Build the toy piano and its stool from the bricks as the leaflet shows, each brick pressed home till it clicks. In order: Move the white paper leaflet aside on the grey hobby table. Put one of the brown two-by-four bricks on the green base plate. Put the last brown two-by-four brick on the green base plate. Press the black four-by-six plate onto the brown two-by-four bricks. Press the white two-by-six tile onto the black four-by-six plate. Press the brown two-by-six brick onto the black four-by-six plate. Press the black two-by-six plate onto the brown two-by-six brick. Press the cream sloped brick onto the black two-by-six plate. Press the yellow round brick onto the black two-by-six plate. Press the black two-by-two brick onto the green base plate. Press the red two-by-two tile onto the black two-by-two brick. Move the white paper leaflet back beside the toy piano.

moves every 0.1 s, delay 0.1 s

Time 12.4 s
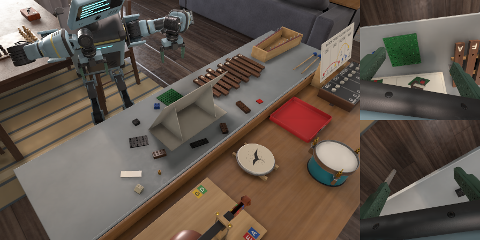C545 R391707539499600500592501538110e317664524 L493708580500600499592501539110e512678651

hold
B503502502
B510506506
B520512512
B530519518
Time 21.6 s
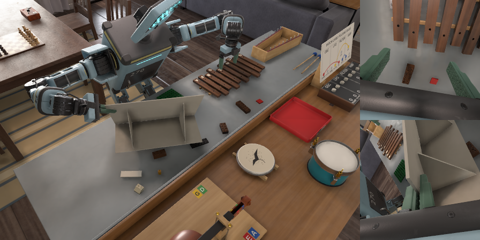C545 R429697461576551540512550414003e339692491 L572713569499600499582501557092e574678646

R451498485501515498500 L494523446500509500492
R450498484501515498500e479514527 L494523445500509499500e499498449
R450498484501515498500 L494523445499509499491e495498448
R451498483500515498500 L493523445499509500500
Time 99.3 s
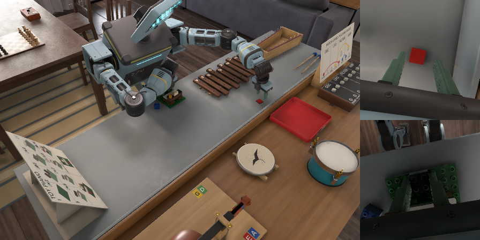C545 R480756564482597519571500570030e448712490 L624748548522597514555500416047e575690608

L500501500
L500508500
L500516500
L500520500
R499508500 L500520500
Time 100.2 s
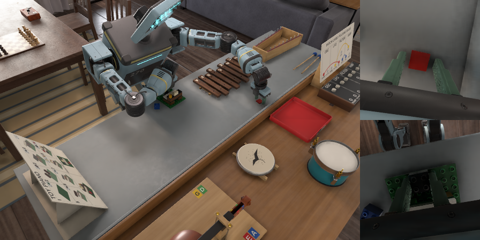C545 R480756564482597519571500570030e448712490 L623758549522597514555500416047e575695608

hold
R500501500500500500510 L500500500500500500460
L500500500500500500460
L500500500500500500462
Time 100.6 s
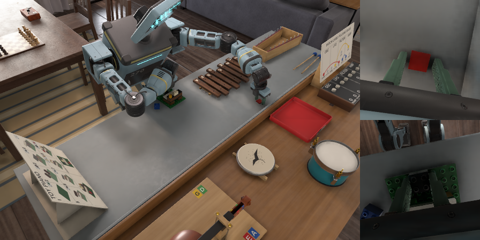C545 R480756564482597519571500570030e448712490 L623759549522597514555500416038e575695608

hold
hold
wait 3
R500485500500500500503 L500486500
R499470498499501500505 L498470500500499500500
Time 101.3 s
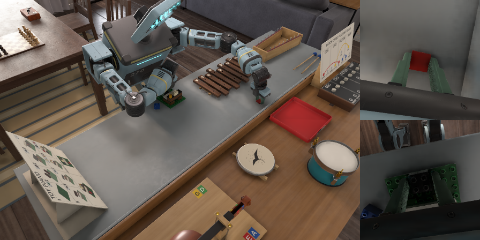C545 R480756564482597519571500570040e448712490 L623759549522597514555500416031e575695608

R494460487498505500500e494472491 L490456501499496500500e501477507
R488458474496512499500 L478453503499493501500e501475513
R481467458493520498500 L460466506498486502500
R476481446492525497500 L444486508498480502500
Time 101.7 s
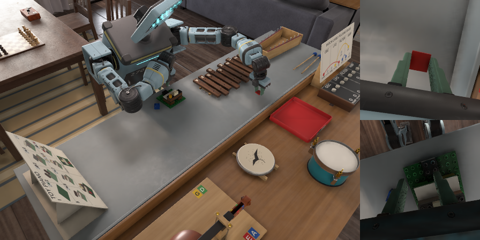C545 R477739556486598516580502560045e445702485 L617740549520597514561498421031e575686611

R474487440492527496500 L436497510498477502500e503496522
R474488440492528496503 L433500509497477502500e502497518
R474488440493528496500 L433501510497476503500e501497513
R473488441494528495500e429492487 L434502510498476503500
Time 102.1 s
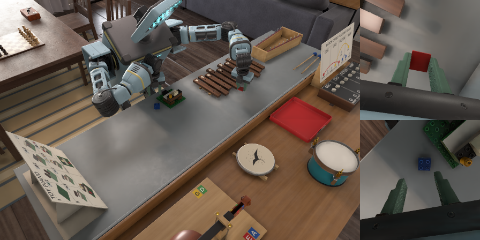C545 R466733531497600508597501523048e420695472 L590738553514598515583497445031e576684621

R473487440495528494500e426492494 L433501509499476503500
R473487442495528493500e427496500 L433500509499476502500
R471487443496529492500e428499507 L433502509500476502500
R469487446497529492500e431500513 L434501509500476503500
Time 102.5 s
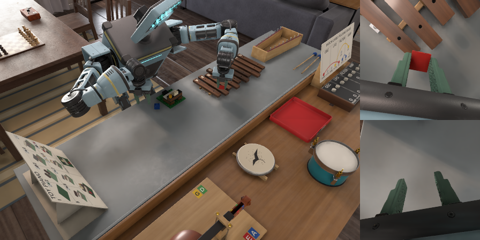C545 R454727505508600500598492481048e388693469 L561738557506599516597498478031e576682623

R466487450498528491500e434499520 L433501509500476503500
R464487455499528490500 L434500509501476502500
R461488458500528489500 L433501509502476502500
R460488461501528489500 L432501508502476502500
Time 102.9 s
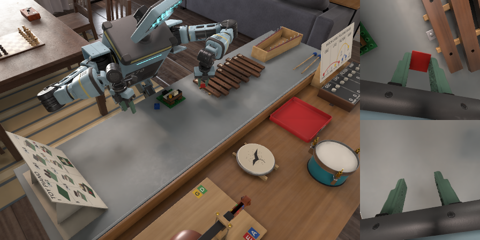C545 R439721485521597492579478443048e359693477 L533738561498599517599500513031e575680618

R458488465501527488500 L433501507502477502500
R456488468502527487500 L433501507502476502500
R454488473504526486500 L433501505503476503500
R452488476505526485500e459502551 L433502503503476502500e477488455
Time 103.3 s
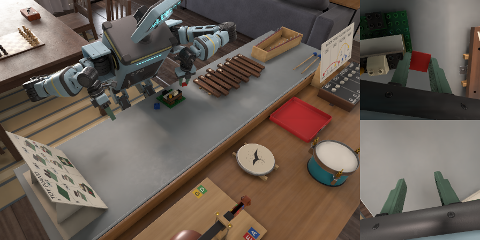C545 R421716470534593484545469416048e335693494 L505739564490598517589501546031e571677604

R450488479506526485500e465505553 L438510500503479502500e473491453
R448489483506525484500e471505553 L447519499503482502500
R446489486507524484500e476506552 L467524499502488502500
R445489488508523483500e482507548 L486524500
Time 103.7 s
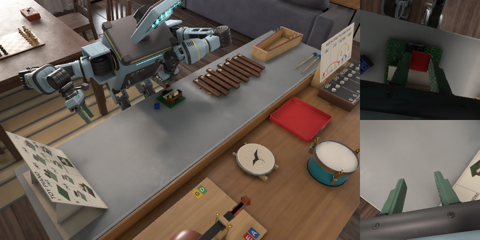C545 R399711461547585476502472404048e320694517 L481744564483597518572500569031e561674585

R446488490509522482500e487510542 L497515500
R444489490511522482500e491510535
R444489489512521481500e495507526
R444488489512520481500e497506519
